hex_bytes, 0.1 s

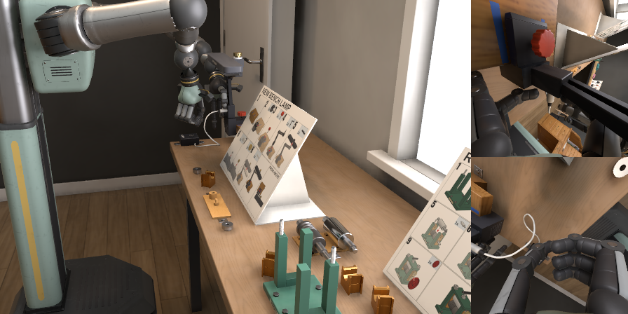R -135 432 1515, 9 97 22, -61 23 -76, 0, tips 0 0 145, 23 11 109, 0 11 108, -23 11 108. L -44 427 1634, 18 60 -78, 13 -80 -59, 30, tips 0 25 129, 23 -101 130, 0 -23 130, -23 -103 129. Base. Camera 557, 0 35 94, 100 0 0

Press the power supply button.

7AB80B81C8067FC925FFF8008008008008008008008008008008008007FA8047BE800800800C20800800800800800800800800800800800800800800800
